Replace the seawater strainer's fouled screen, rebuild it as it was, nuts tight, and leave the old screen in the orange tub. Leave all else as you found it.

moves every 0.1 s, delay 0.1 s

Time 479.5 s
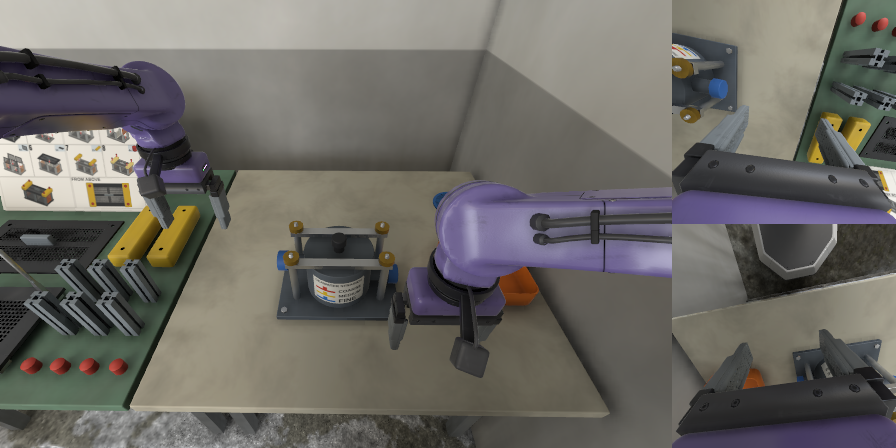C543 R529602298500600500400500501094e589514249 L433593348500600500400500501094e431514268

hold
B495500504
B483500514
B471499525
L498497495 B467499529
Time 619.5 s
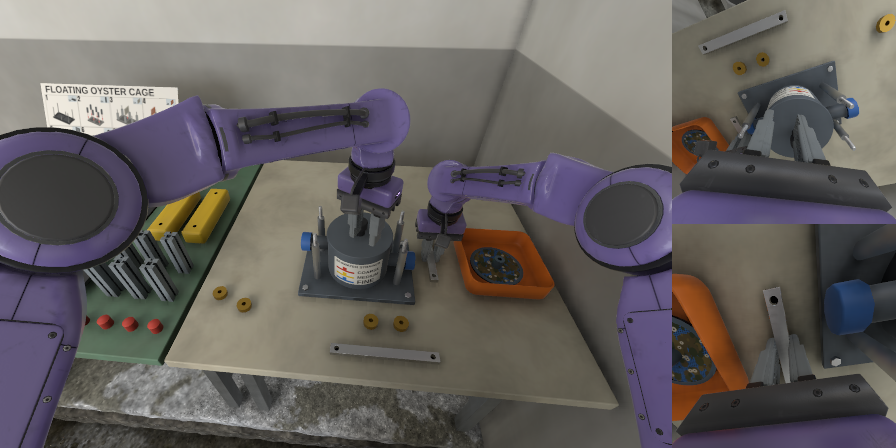C543 R553639369501600500400501509018e567545296 L510602342500600501424499565030e445533290

R500487500500499500500 L504540439499549500500e475500503
R500473501500493500500 L504544441499549500500e480507508
R499460500500485500500 L503548444500548500500e485513511
R496445501500473501500 L503551450500544500500e491517513
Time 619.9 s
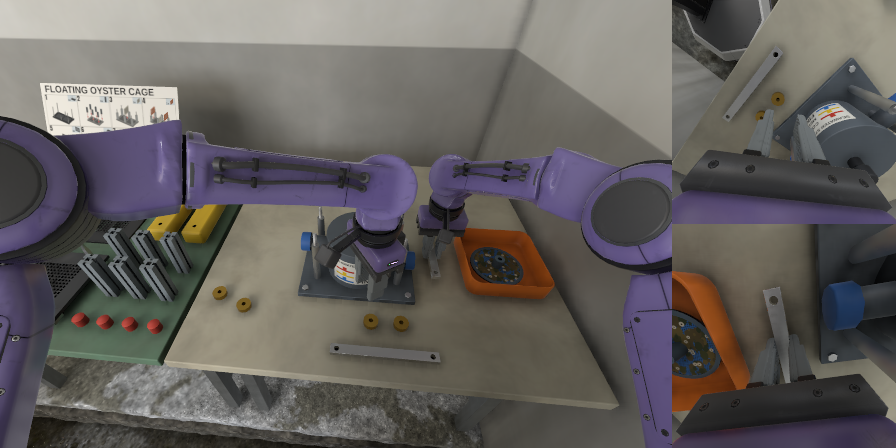C543 R553633369500600500400500502018e567542295 L511616323500600500468500595030e438534291

R493436500500463501500 L502552457499539500500e497521514
R488430501500455500500 L502545468499529500500e501521513
R483429501500450500500 L501536480499520500500
R473433501500446500500 L500522490500511499500
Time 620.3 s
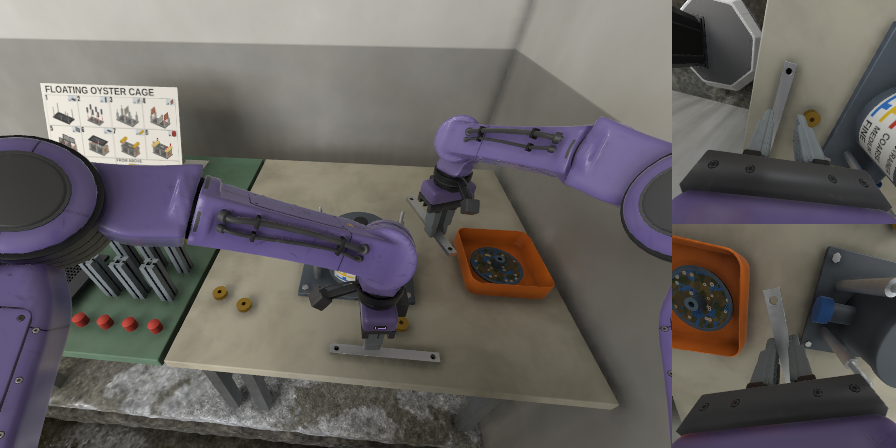C543 R550612370500600500409500459018e570537291 L512631312500600500505500600030e437541296

R463440501500444500500 L500511496
R450454502501445500500
R440470503501447500500 L500500500500500500500
R434490503500452500500
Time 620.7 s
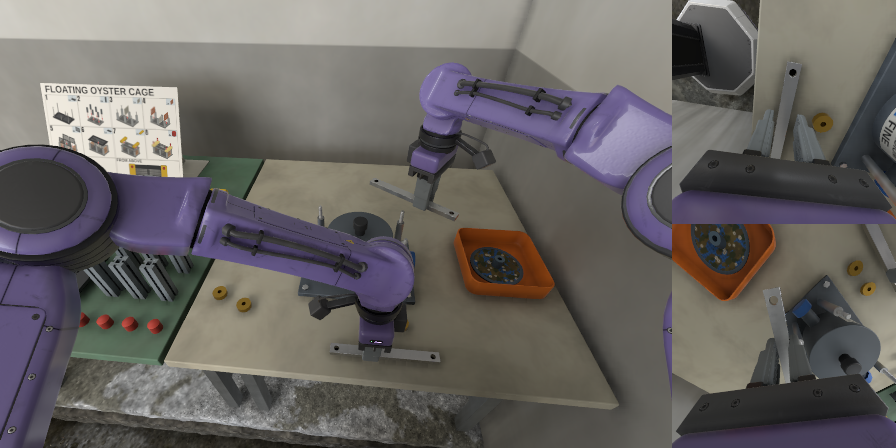C543 R536596370500600500449500414018e564536291 L512633311500600500509500600030e437542297

R435506503500457500500
R448514502500468501500
R464515501500479501500
R481510501
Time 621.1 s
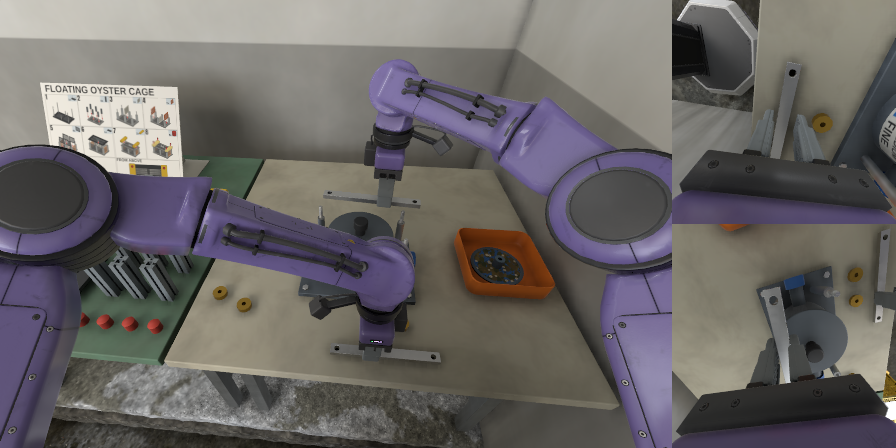C543 R519599371501600499488500401018e554542295 L512633311500600500509500600030e438542296

R491505500
hold
hold
hold
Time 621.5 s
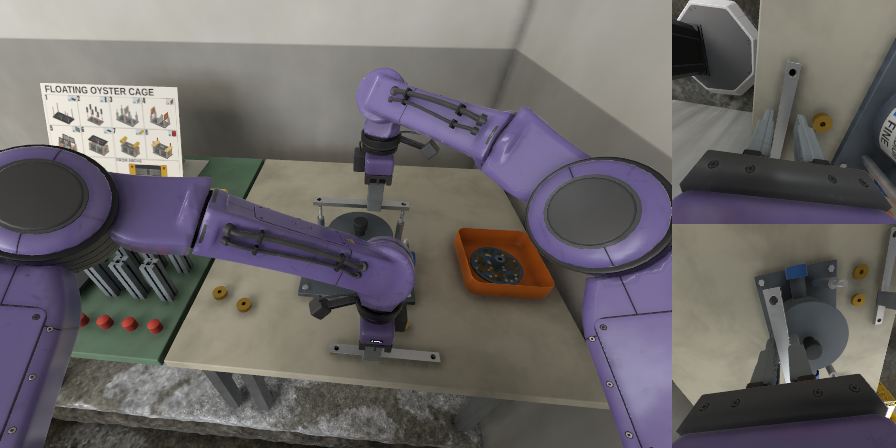C543 R516600371500600500491500400018e553544296 L512633311500600500509500600030e437542296

hold
R501501500
R502503500501500500500
R502508500
R501511500
R500512500
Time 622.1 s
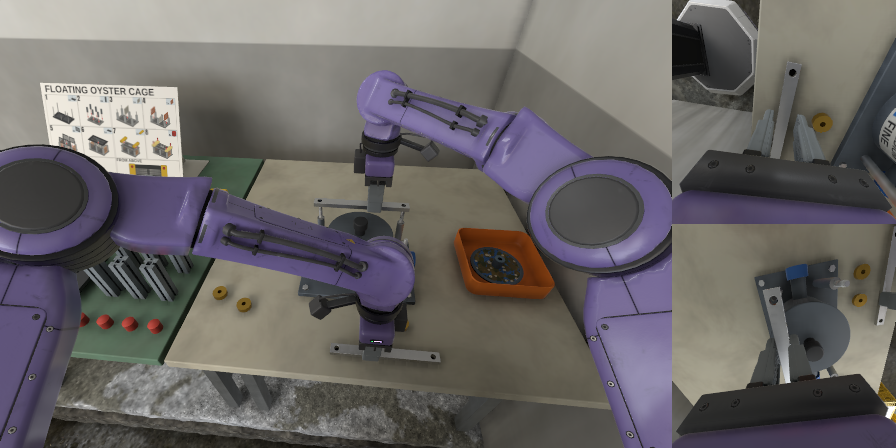C543 R517602371500600500491500400018e553543296 L512633311500600500509500600030e437542296

R500510500
R500506500
R500503499
hold
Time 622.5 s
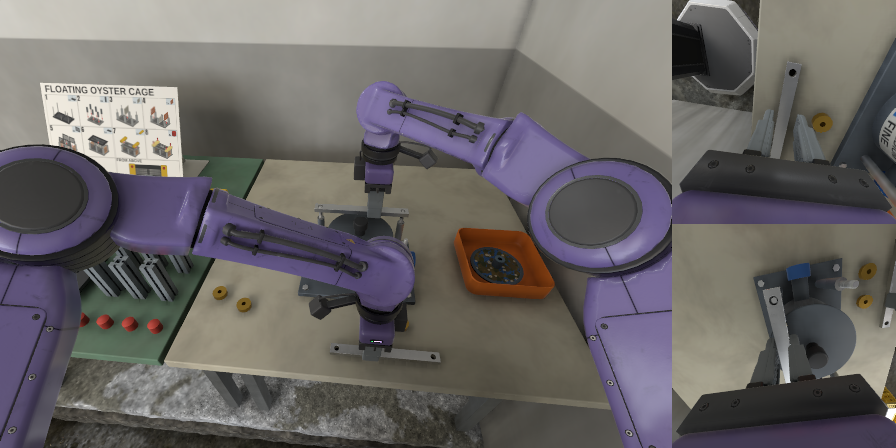C543 R517605371501600500491500400018e554544296 L512633311500600500509500600030e437542296

hold
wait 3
R500502500 L499504500
R500506500 L499509499
R500511500 L499513499
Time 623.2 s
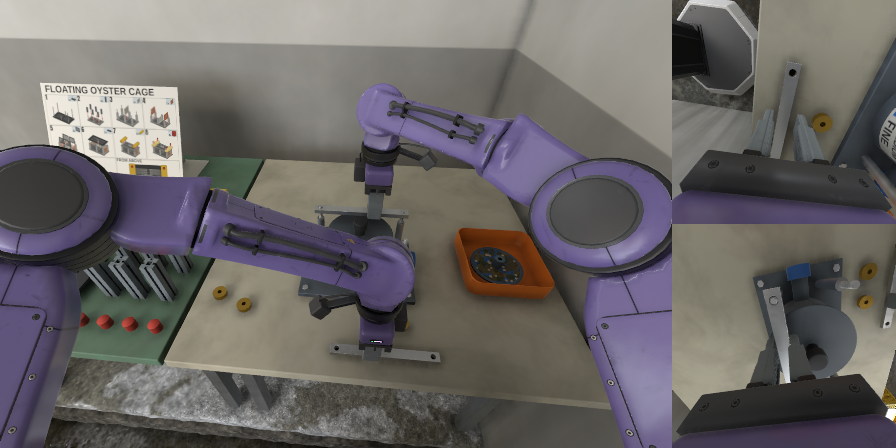C543 R517606371501600500491500400018e554544296 L512634311500600500509500600030e437542297

R500513500 L500515499
R500511499 L500513500
R500508499 L500510500
hold
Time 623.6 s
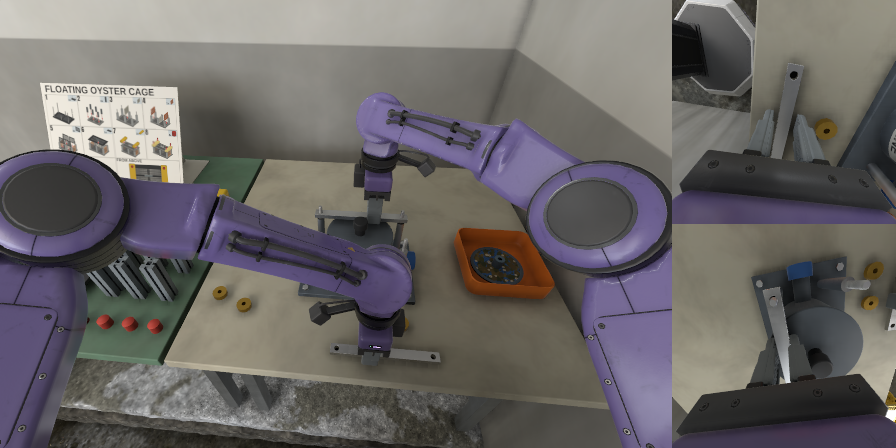C543 R517610371501600500491500400018e554545297 L512638311500600500509500600030e439544297

hold
hold
R500501500500500500512 L500500500500500500470
hold
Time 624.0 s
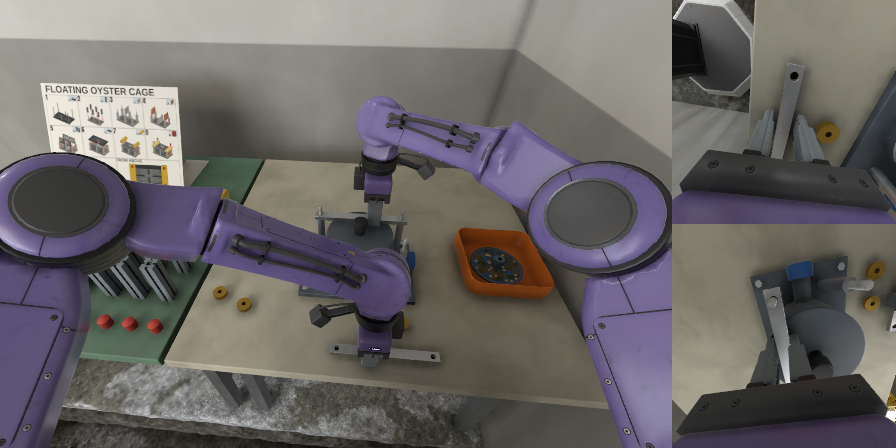C543 R517611371500600500491501400018e554545297 L512639311500600500509500600030e439544298

hold
hold
hold
R500495500
R500489500 L500499500
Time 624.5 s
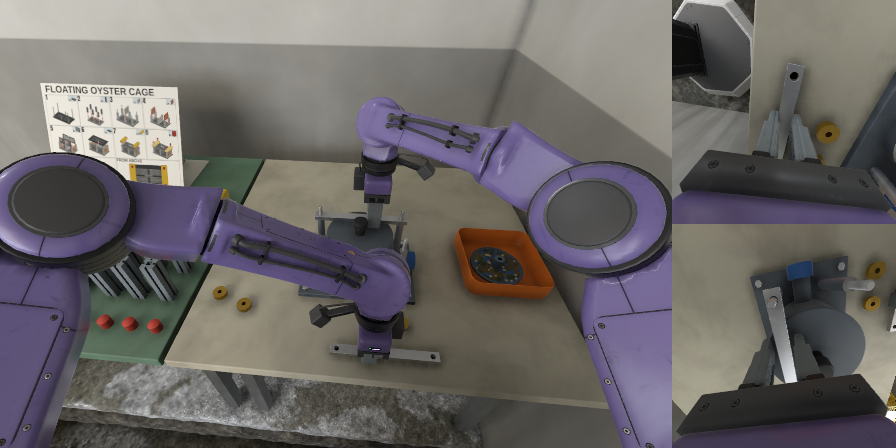C543 R517611371500600500491500400030e554545297 L512639311500600500509500600018e439544298

R500477500 L500494500
R500467499500500500516 L499487501
R505462498 L499473505
R512464496 L497461511e488488494
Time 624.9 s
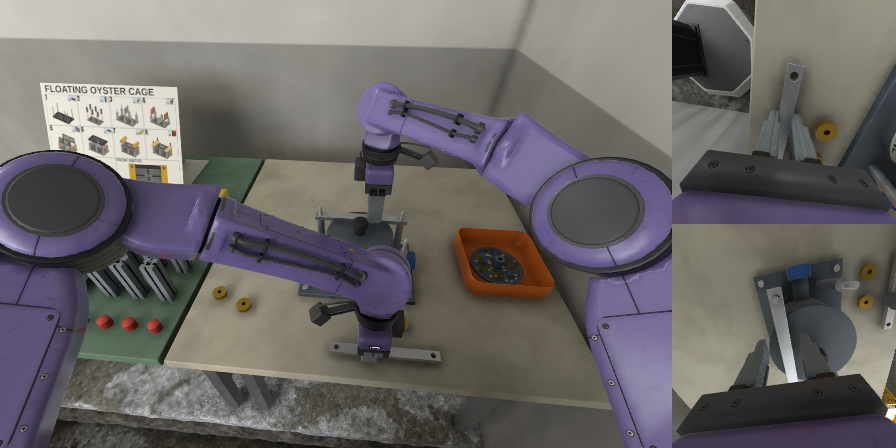C543 R517602371500600501491501400046e554543295 L511636311500600500509500600018e438543297

R528475493e524485492 L494451523e485488494
R543487490 L492447534e485490494
R557501487499501500500 L489447545e488493496
R563511486 L489449551e493496498
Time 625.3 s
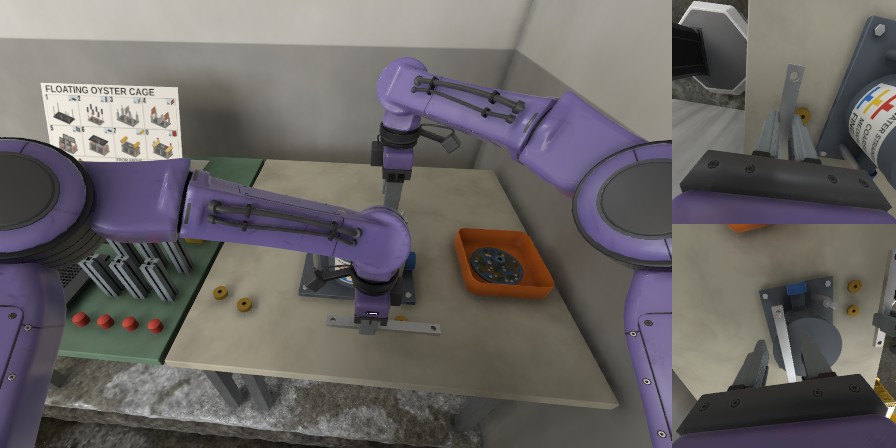C543 R528596369500600501491501400046e563537292 L509620320500600500509500600018e434539295

R564518484 L487452555e498500500
R563523484500501500500 L486456557e503503502
R561526485 L485460558e508506503
R558526486 L485465557e513508505
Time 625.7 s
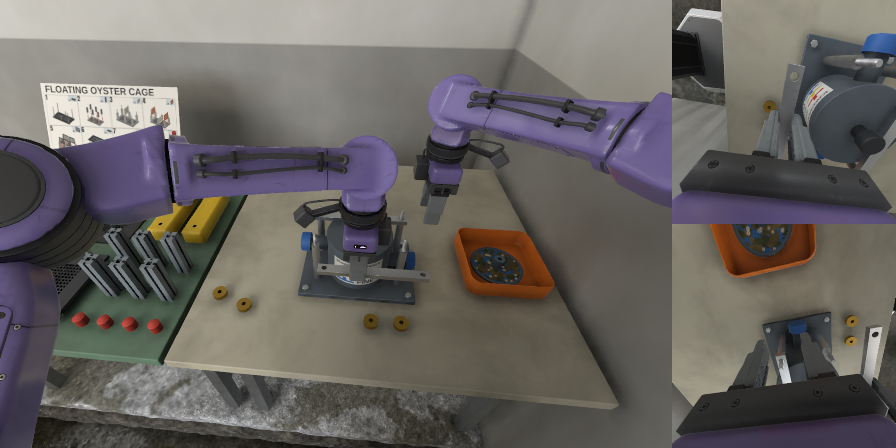C543 R549603364500600501490501401046e580535287 L505606338500600499509501600018e434540295

R547523488 L488476547
R534517491 L491488533
R520510494 L495496518
R509504497500501500500
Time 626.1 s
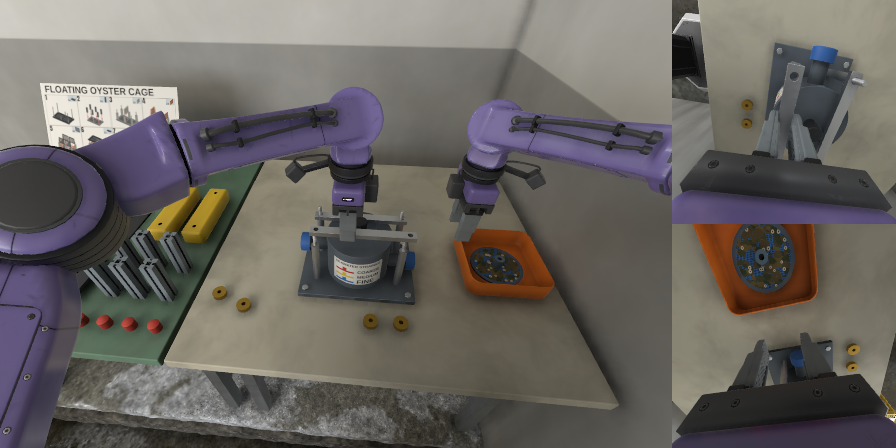C543 R561609361500600500489500401046e588536283 L501600351500600499509501600018e437543297

R503501499
hold
hold
hold
L500501500
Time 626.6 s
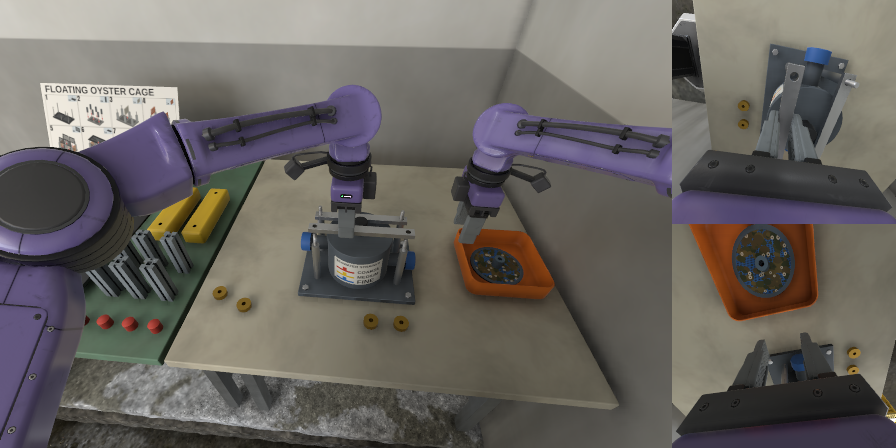C543 R562610361500600500489500401046e589536283 L501600352500600500509500600018e438543297

L500503500
L500508500
L500512500
L500513500
L500511500
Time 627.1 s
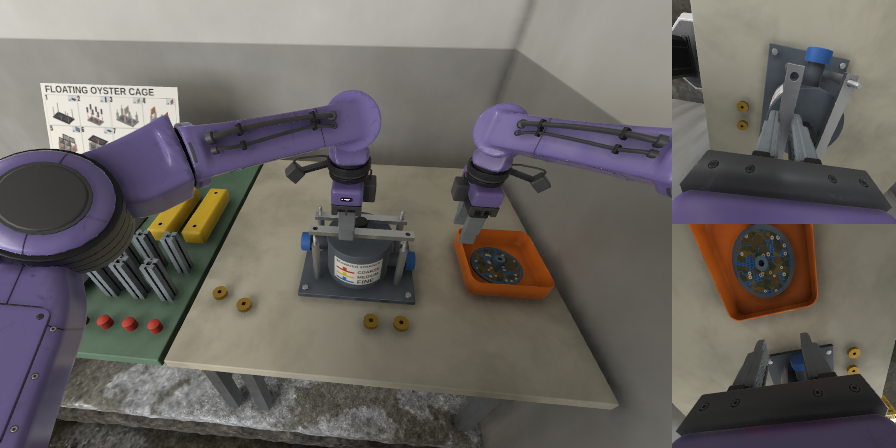C543 R562610361500600500489500401046e589536283 L501603352500600500509500600018e437544297

hold
hold
hold
hold
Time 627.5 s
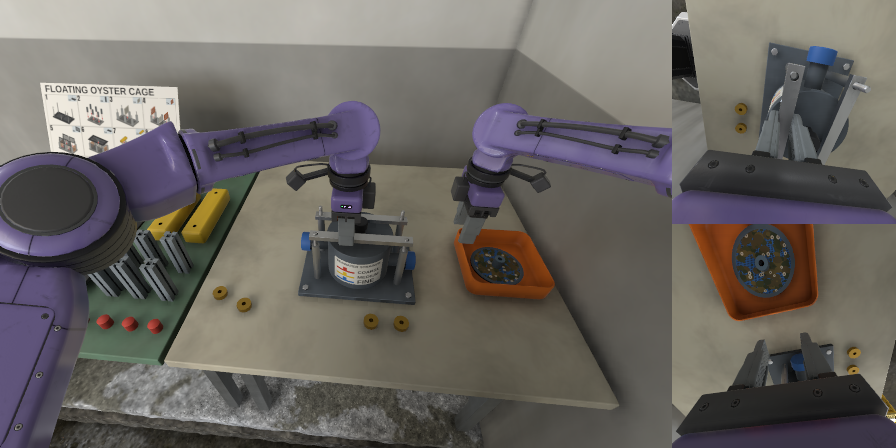C543 R562610361500600500489500401046e589536283 L501606352500600500509500600018e438544298

L500506500
L500512500
L500515500
L500513500
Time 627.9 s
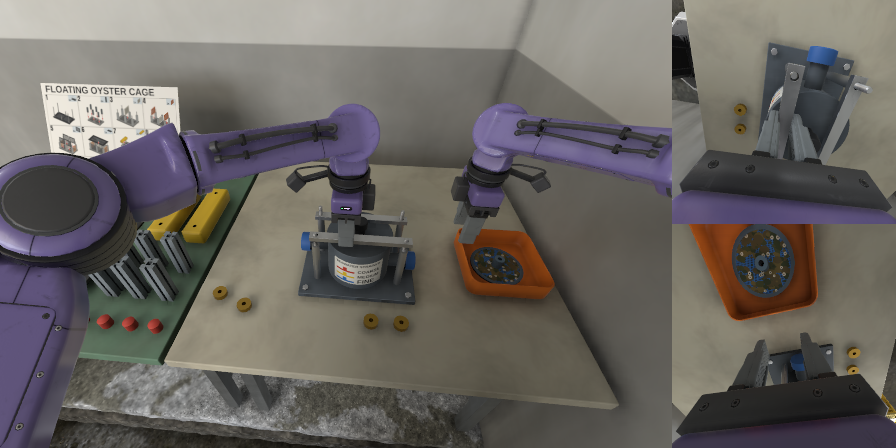C543 R562610361500600500489500401046e589536283 L501608352500600500509500600018e437545298

L500509500
R499499499 L500505500500500500512
R494495495
R487490490 L500500500
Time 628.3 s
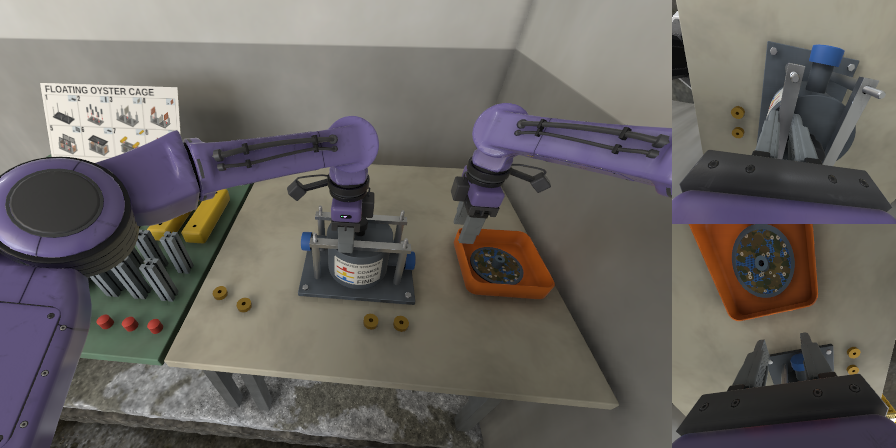C543 R562609361500600500489500401046e589536283 L501611352500600500509500600030e437546299

R474482481 L500494500
R462476473 L500486500
R453474466 L500473499e501493497
R448475462 L499463499501499500516e501488494
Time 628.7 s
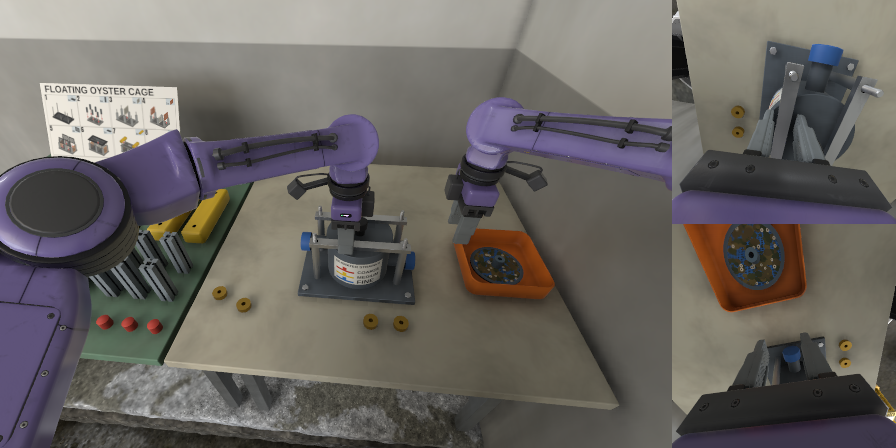C543 R554604355500600501488501401046e587530278 L501609352500600500509500600030e437545298

R446480460 L492460498500495500500e496485492
R444486459 L483463498500489500500e489482490
R444496459 L466478495500482500500e473482489
R444507460 L451494493500476500500e458483487
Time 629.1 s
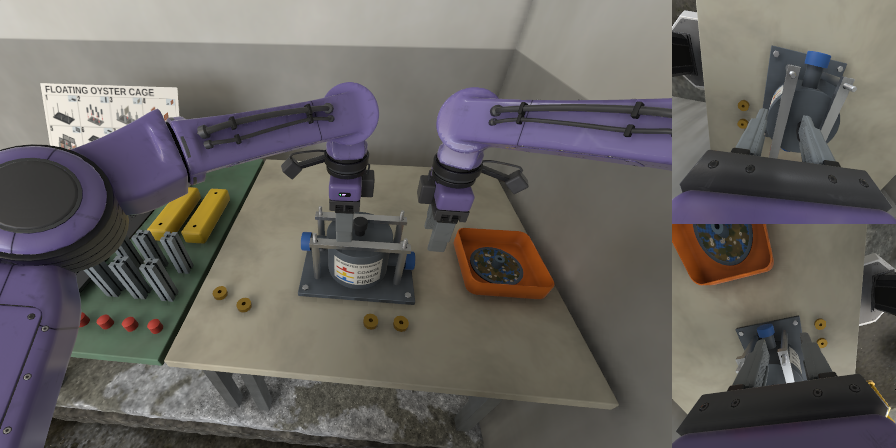C543 R537598342500600501488501401046e581523274 L498597352500600500502500600046e434540295

R448522463 L439512491500470500500e448486485
R453535467 L434524490499466500500e446491484
R463548473 L434532490499462500500e448495483
R472557479 L436537490499460500500
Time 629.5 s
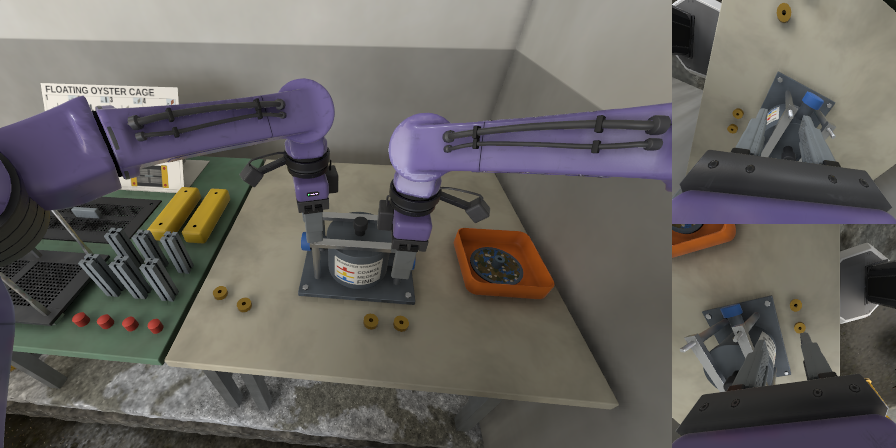C543 R521605331501600501488501401046e574521274 L480600349500600500470500595046e418536290

R482563486e483515523 L437540490500459500500
R488563491 L438542490500459500500
R494553495 L439543491500460500500
R497539497 L440543491499462500500e467507485
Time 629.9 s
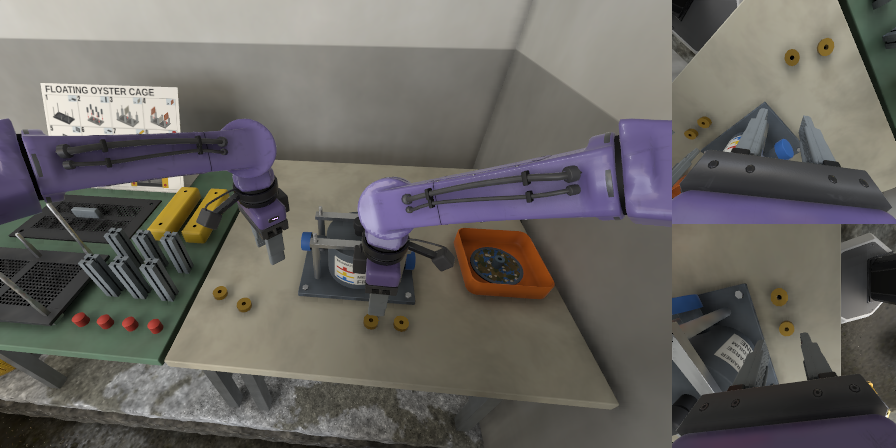C543 R514624326500600500488500401046e568525281 L459613346500600501431500572046e404536284

R499522499 L441544491499465500500e468510486
R500511499 L444543491499469500500e470512487
L454536492500477500500e477511490
L466527494500484501500e484508493
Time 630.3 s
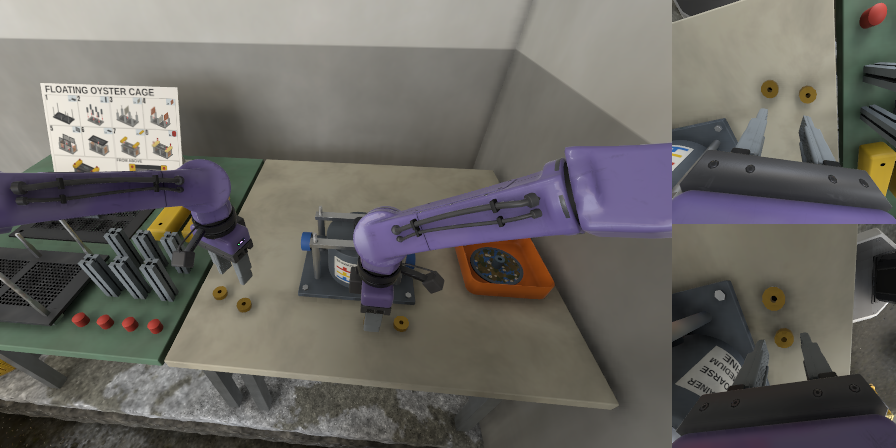C543 R514632326500600500489500401046e566527284 L441627343501600500409501541046e394540280

L480516497
L491508498500496501500
hold
hold
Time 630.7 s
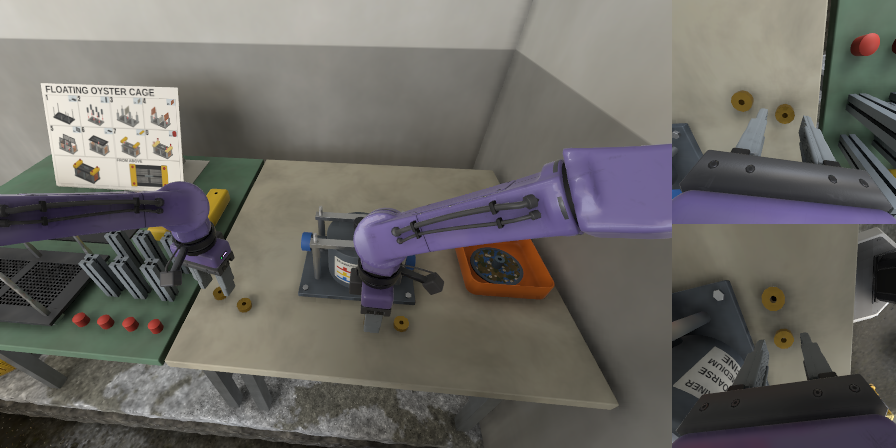C543 R514633325500600500489500401046e566527284 L434633342500600500405500531046e392541279

L500499500
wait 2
R500504500 L500504500
R500509500499499500500 L500510500
R500514500 L500515500
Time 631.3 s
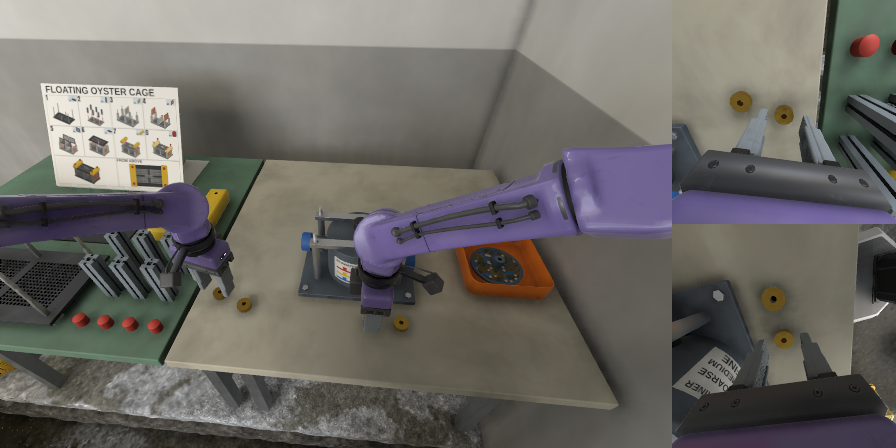C543 R514634326500600500489500401046e566528284 L434634342500600500405500531046e392541279

R500516500 L500517501
R500514500 L500514501
R500511500 L500510500
L500505500
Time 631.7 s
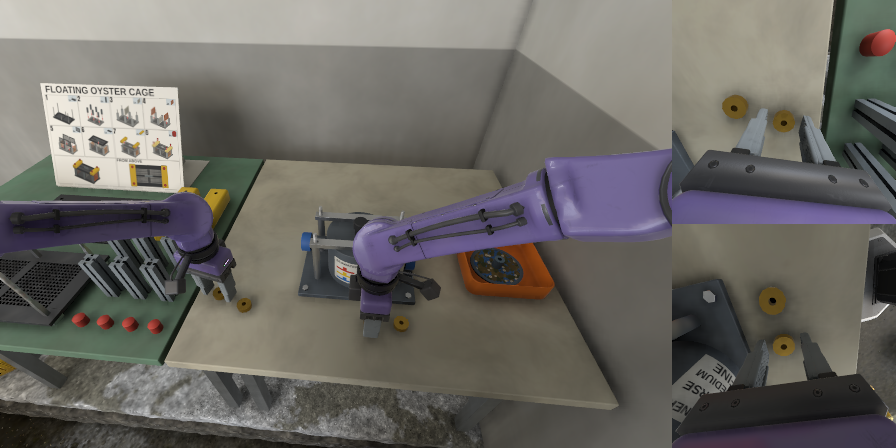C543 R514638325500600499489499401046e565530286 L434638342500600500405500531046e393543281

R500503500501500500460 L500502500500500500460
R500501500501500500460 L500501500500500500460
R500500500500500500472 L500500500500500500460
hold
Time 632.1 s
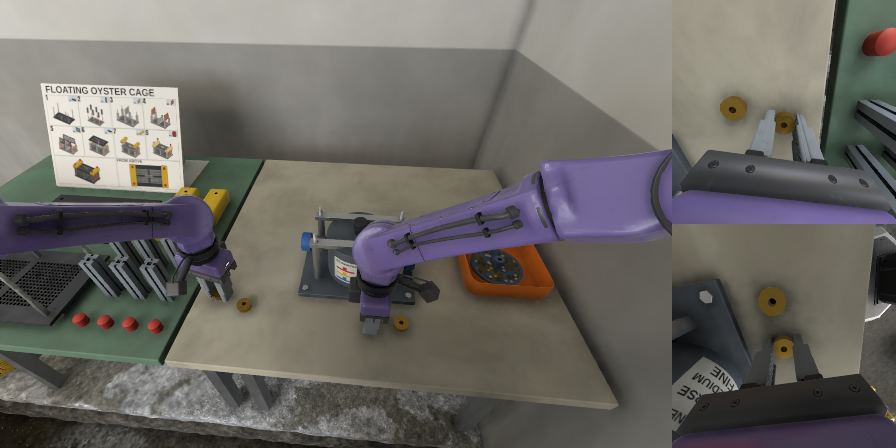C543 R514639326500600500489500401027e564530286 L434639342500600500405500531027e393543281

R500499500
R500494500 L500495500
R500487500500498500500 L501489500500499500500
R501472502500485500500 L505477502500493500500
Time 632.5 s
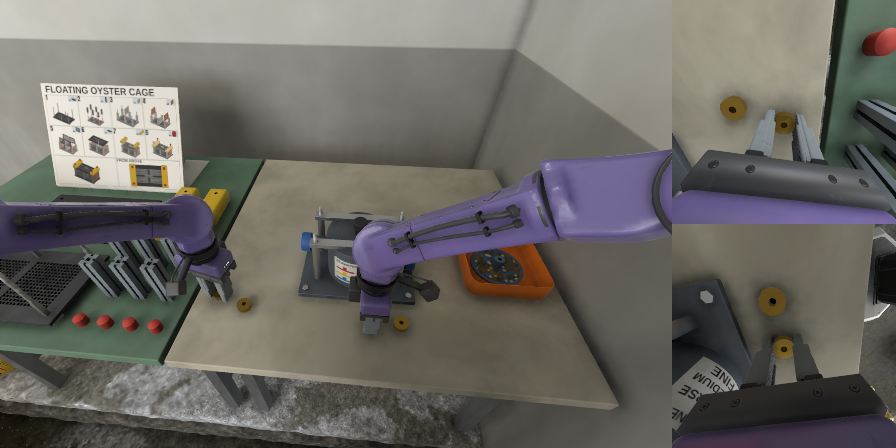C543 R514638326500600500490500401027e565529286 L434638342500600500405500531027e393542281

R503459504500469500500 L511466506500484500500e509485496
R507449509500449500500 L522458512500472500500
R511445514500436500500 L533454519500462500500
R515446520500427500500e541516500 L542455524500453500500
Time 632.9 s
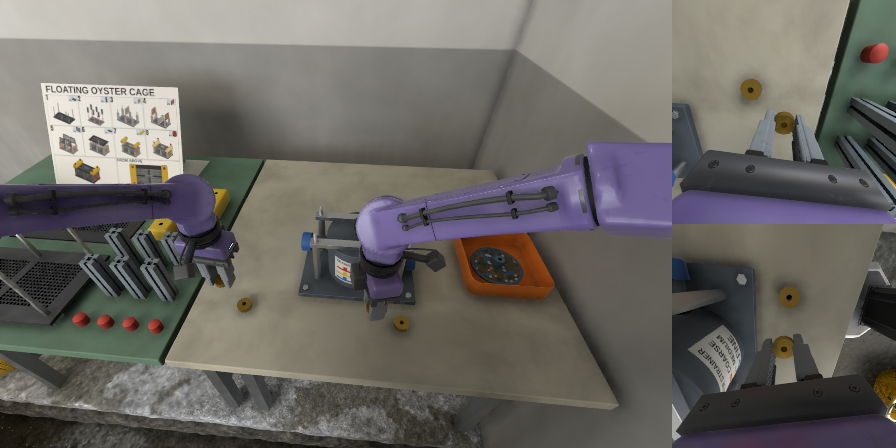C543 R515623328500600500535500406027e575529284 L439626345500600500400500506027e399536281

R517449524500424500500e537521503 L547457528500447500500
R520453528500423500500 L550461529500443500500
R522455532500423500500 L552463530501440500500e562488512
R525456535500424500500 L553465530501439500500
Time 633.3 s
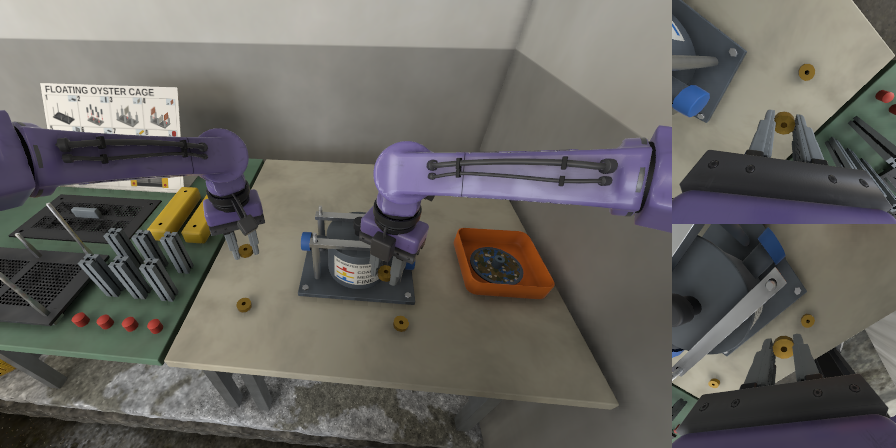C543 R521607336500600500593500464027e585536285 L454613354499600499415499448027e418529285

R526459537500428500500 L553467530501439499500
R524466533500442500500 L554468531501441499500
R519476527500459500500 L554469532501444499500
R511486516500476500500 L554471532500449500500
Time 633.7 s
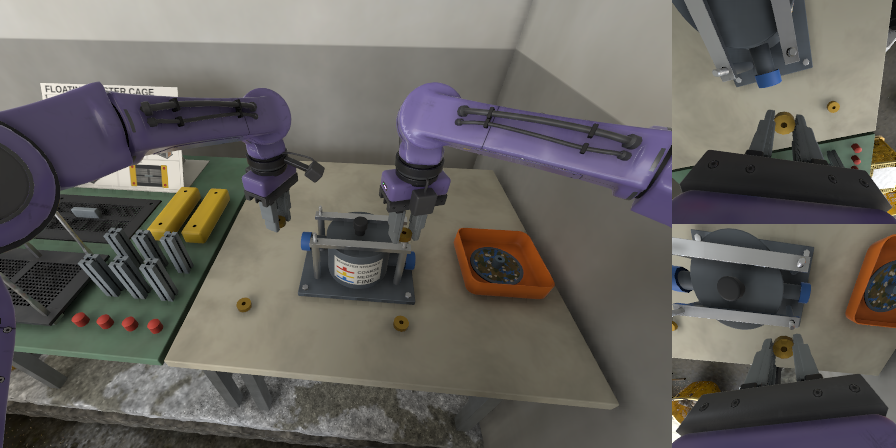C543 R528595347500600500595500531027e587541287 L471602364500600500465499406027e438531289

R505493508 L552473530500455500500
L543478524501466500500
L532484517501477500500
L518491509501487500500
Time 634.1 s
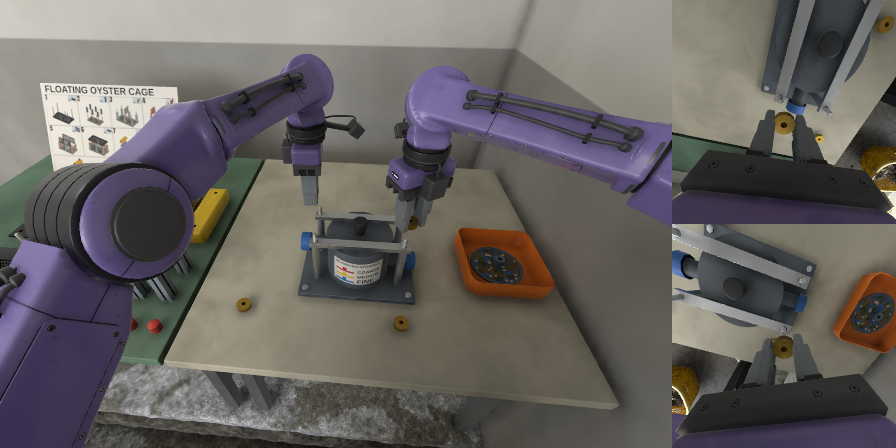C543 R530594349500600500591500541027e587542288 L486595373500600499506499400027e454546295

hold
L501498502
hold
hold
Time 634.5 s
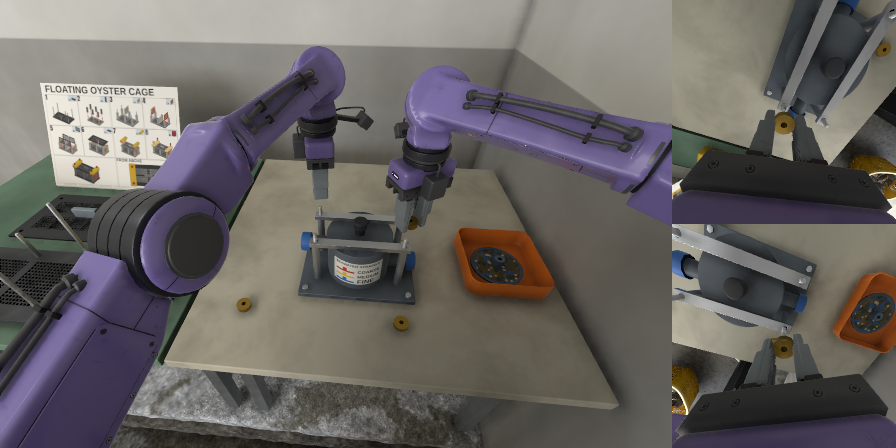C543 R530594349500600500591500541027e587542288 L488594374500600500512500401027e457551297

hold
hold
R500503500 L500503499
R500508500 L499508499500500499500
R500514500 L499514499
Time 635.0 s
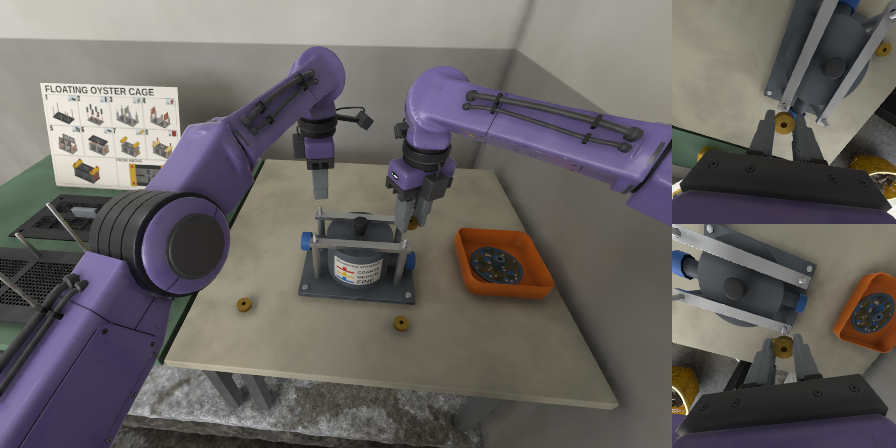C543 R530594349500600500591500541027e587542288 L488595374500600500512500401027e456550297

R500519500e505511504 L499518500
R500521500 L499521500
R500521500 L500521500
R500518500 L500518500
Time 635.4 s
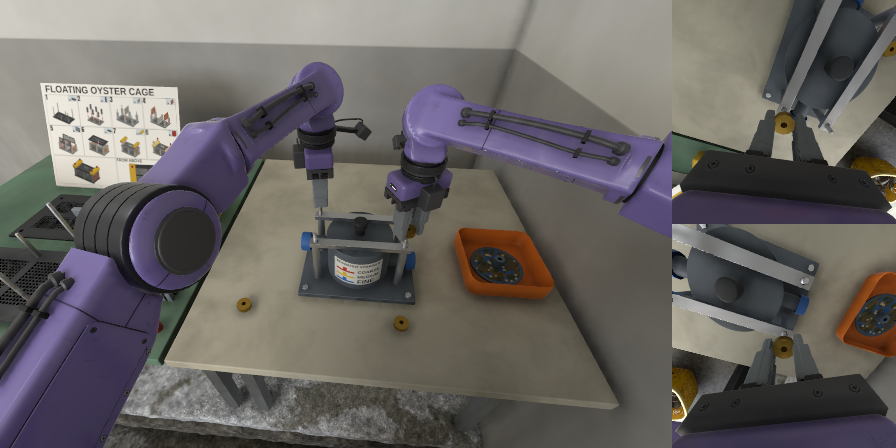C543 R530601349500600500591500541027e588545289 L488601374500600500512500401027e455548296

R500514499 L500514500
hold
L500504500
R500501500
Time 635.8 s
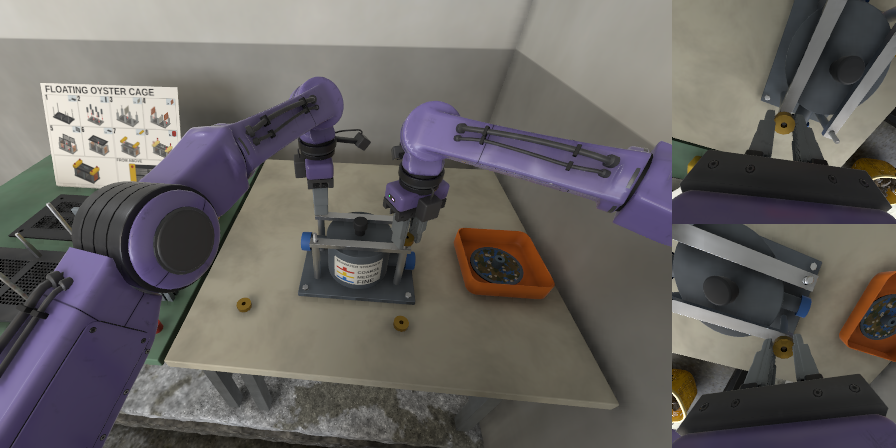C543 R530605349500600500591500541027e589547290 L488605374500600500512500401027e455548297

hold
hold
R500502500 L499503500
R500505500500501500500 L500505500500501500500
R500505500501508500500 L500505500500508500500
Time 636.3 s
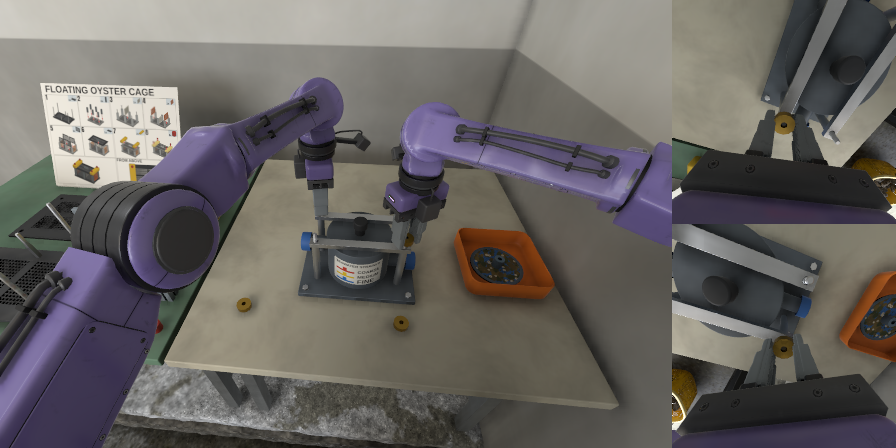C543 R530605349500600500591500541027e589547290 L488605374501600500512500401027e455548297

R500503500501518500500 L500503500500518500500
R500501500501539500500 L500501500500538500500
R500500500500558500500e492483494 L500500500500558500500
R500500500500572500500 L500500500500572500500
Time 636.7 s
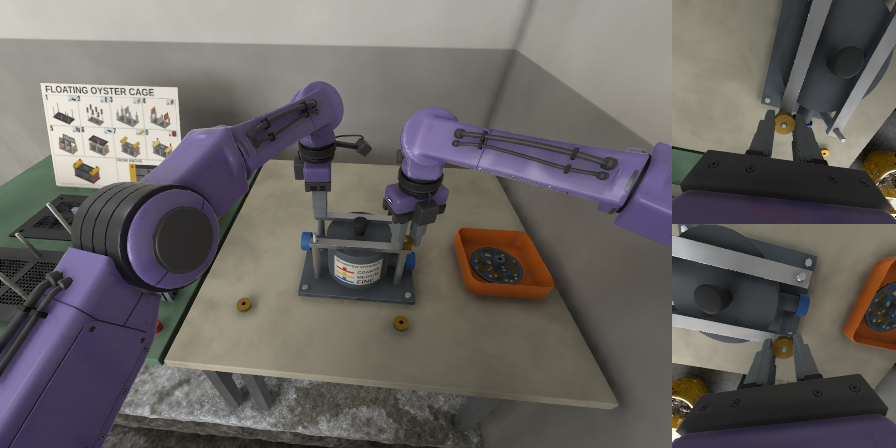C543 R530606349500600500599500517027e588544289 L488606374500600500487500401027e454549297

R500500500500578500500 L500500500500578500500e490503504
R500500500500580500500 L500500500500580500500
R500500500500580500500e483475490 L500500500500580499500
R500500500500580500500 L500500500500580499500
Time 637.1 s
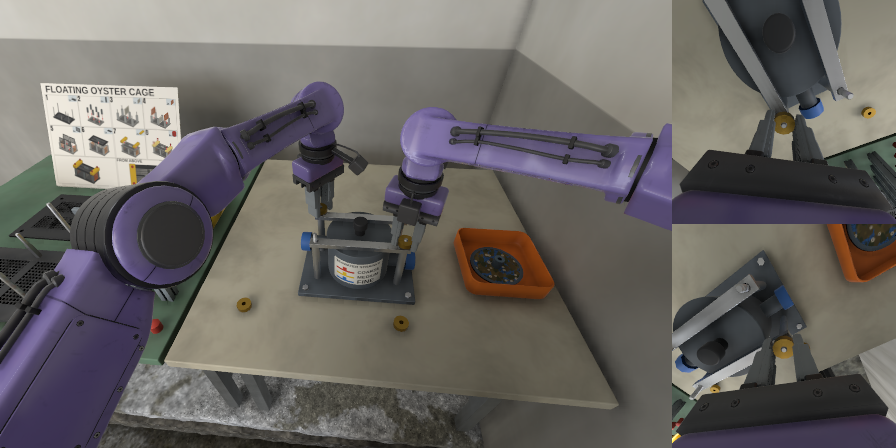C543 R530606349500600500578500437027e583536286 L488606374500600500417500444027e451550299

R500500500500580500500 L500500500500580500500
R500500500500580500500e476477489 L500500500500581499500
R500500500500581499500 L500500500500581499500
R500500500500581499500 L500500500500581499500
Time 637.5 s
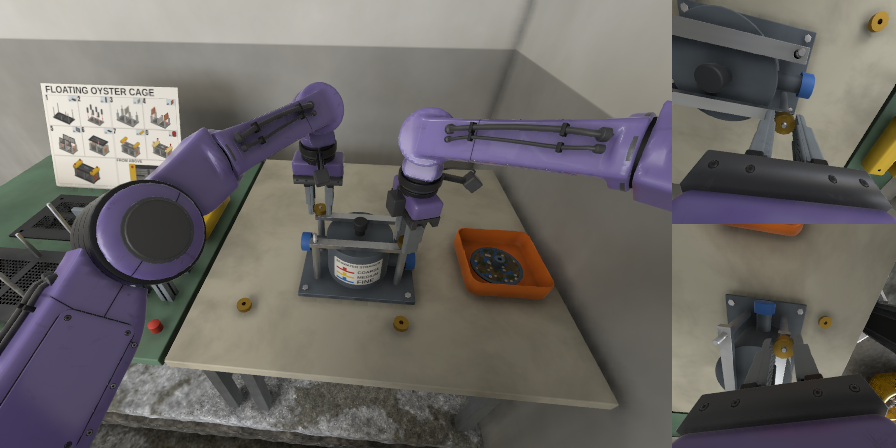C543 R530606349500600500500500400027e576529283 L488606374500600500404500529027e449551299

R500500500500581499500e470481489 L501500500500581499500
R500500500500580500500 L501500500500581499500
R500500500500580500500 L501500500500581499500
R500500500500580500500 L501500500500581499500e492508504
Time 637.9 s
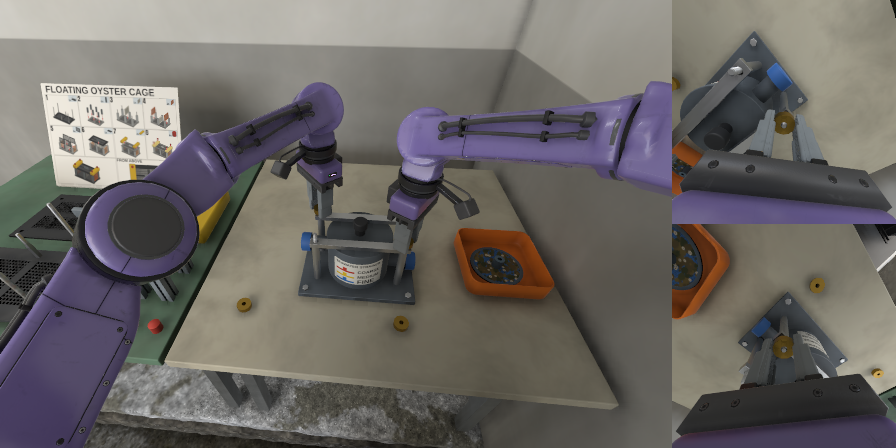C543 R530606349500600500422500437027e566523279 L488606374500600500463500593027e447553300

R500500500500581500500 L501500500500581499500
R500500500500581500500 L501500500500580499500
R500500500500581500500 L501500500500580499500
R500500500500581500500 L501500500500580499500
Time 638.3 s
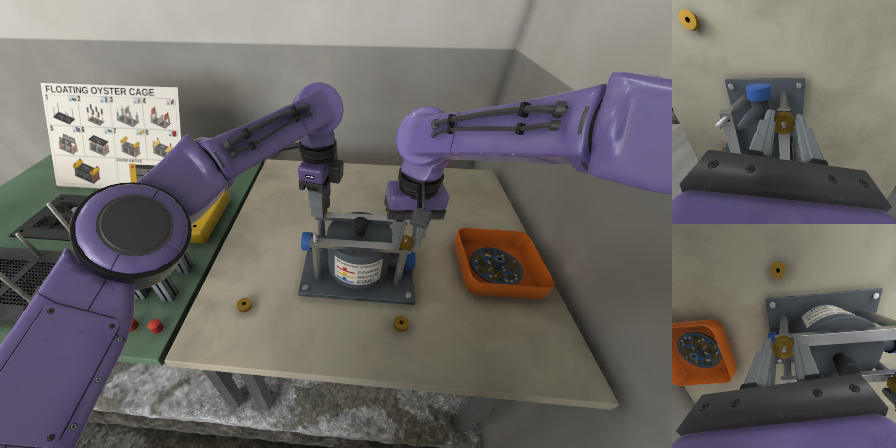C543 R530606349500600500402500521027e554519275 L488606374500600500549500587027e446555301

R500500500500580500500 L501500500500581499500e495510504
R500500500500580500500e473501494 L500500500500581499500
R500500500500580500500e483501497 L500500500500581499500
R500500500500581500500e494501499 L500500500500581499500
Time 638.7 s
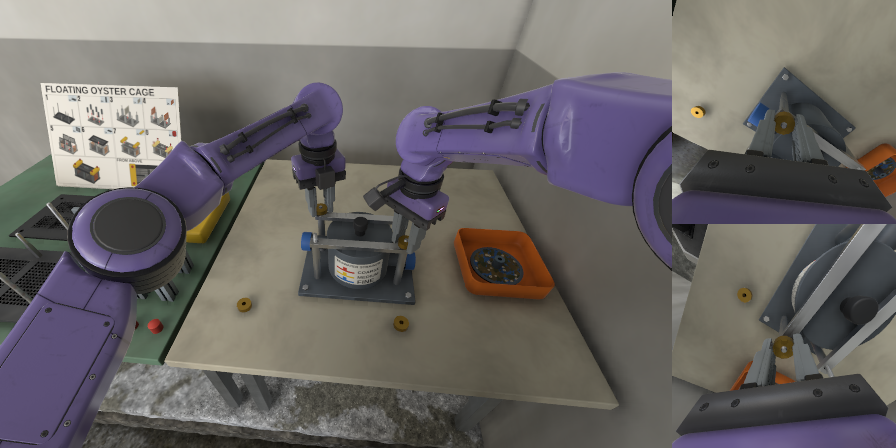C543 R530606349500600500455500589027e545519273 L488606374500600500599500517027e444558303

R500500500500577500500e496501500 L500500500500577499500
R500500500500556500500 L500500500500556499500
R500500500500532500500 L500500500500532499500
hold
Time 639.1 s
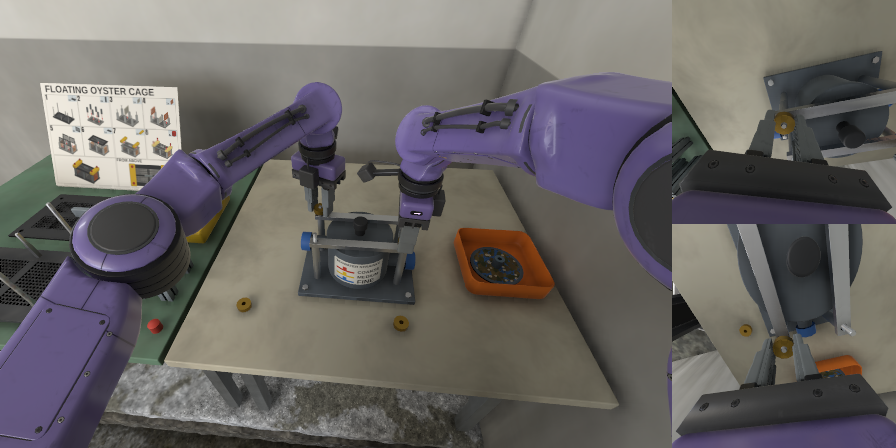C543 R530606349500600500530500595027e543519273 L487606374500600500582500443027e443560303

hold
hold
hold
R500500500500492500513 L500500500500492500513
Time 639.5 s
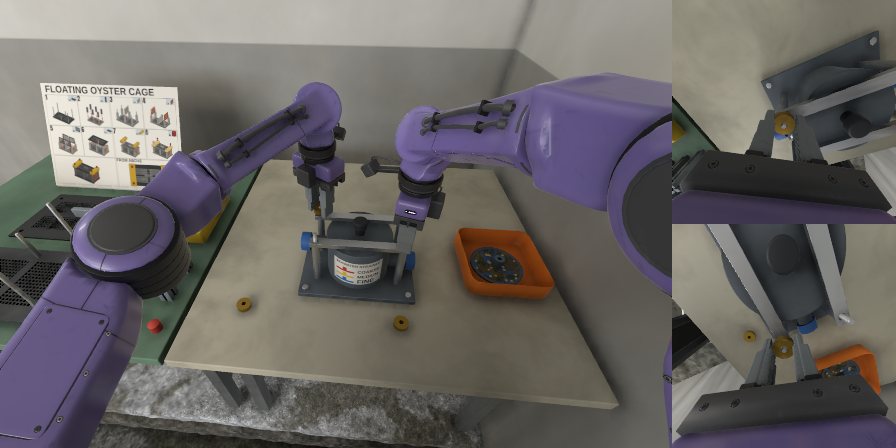C543 R530606349500600500536500593027e543519273 L487606374500600500579500438027e443560303

R500500500500482500500 L500500500500482500500
R500501500500461500500 L500500500500461500500
R500500500500442500500 L501500499500443500500
R500500500500428500500e533501509 L501500499500429500500
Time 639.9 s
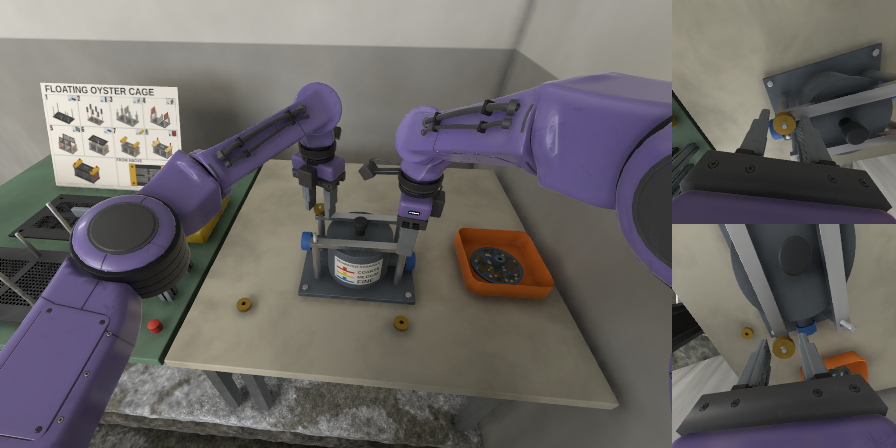C543 R530606349500600500512500599040e547519273 L488606374500600500591500459040e444559303

R500500500500422500500 L501500499500422500500
R500500500500420500500 L500499500500420500500
R500500500500420500500 L500500500500419500500e503494498
R500499500500420500500 L500500500500419500500
